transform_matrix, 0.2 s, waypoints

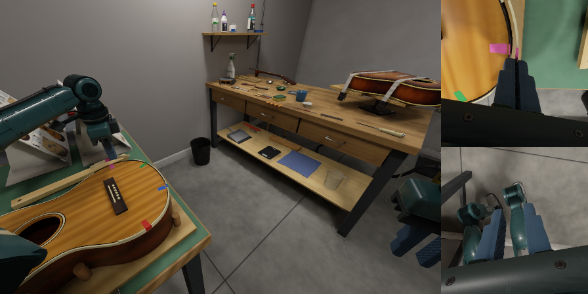R 331 -220 165, 1 0 -100, -18 -98 0, 22. L 422 490 129, 0 0 -100, 68 74 0, 2. Base. Camera 114 27 451, 79 26 -56, 31 -95 0
right matrix: 0.984 -0.178 0.012 0.331 -0.178 -0.984 -0.003 -0.220 0.012 0.001 -1.000 0.165; gripper: 0.022
left matrix: -0.737 0.676 0.000 0.422 0.676 0.737 0.002 0.490 0.001 0.002 -1.000 0.129; gripper: 0.002
base: 0.000 0.000 0.000

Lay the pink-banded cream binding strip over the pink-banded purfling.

right matrix: 0.984 -0.178 0.012 0.331 -0.178 -0.984 -0.004 -0.220 0.012 0.001 -1.000 0.165
left matrix: -0.747 0.664 0.000 0.424 0.664 0.747 0.002 0.487 0.001 0.001 -1.000 0.121; gripper: 0.000
